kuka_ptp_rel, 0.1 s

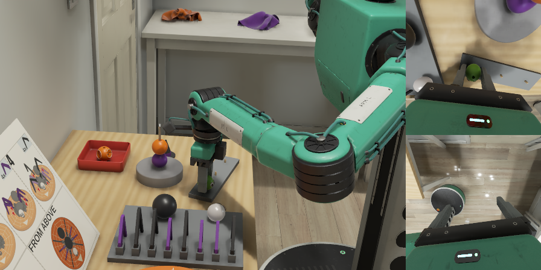R joints 15 107 7 108 -67 106 -160, 401 -528 1154, 0 0 -100, 0 -100 0, 110. L joints 74 45 -86 114 77 -88 45, 507 178 830, 0 0 -100, -41 -91 0, 35. Torso joints 578. Base. Camera 692 1273 1493, -14 -89 -43, -99 14 4

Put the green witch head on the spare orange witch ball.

L: PTP_REL {A1 0.21, A2 0.03, A3 0.17, A4 0.08, A5 0.27, A6 -0.24, A7 0.01}
L: GRIP(32.7)
